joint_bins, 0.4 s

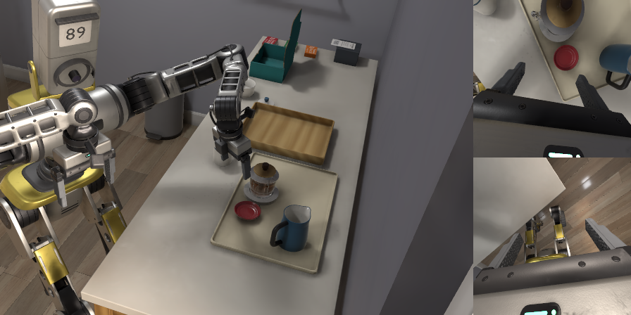R joints 134 39 -95 113 -50 98 -105, 317 -127 272, 0 0 -100, 0 -100 0, 110. L joints 128 59 -114 116 -80 100 -47, 384 299 167, 4 25 -97, 99 -16 0, 90. Torso joints 309. Base. Camera 1074 -564 1005, -50 63 -59, 73 68 10

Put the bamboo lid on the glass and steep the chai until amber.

128 128 128 128 128 128 128 255 125 108 132 133 132 130 150 209 128 128 128 128
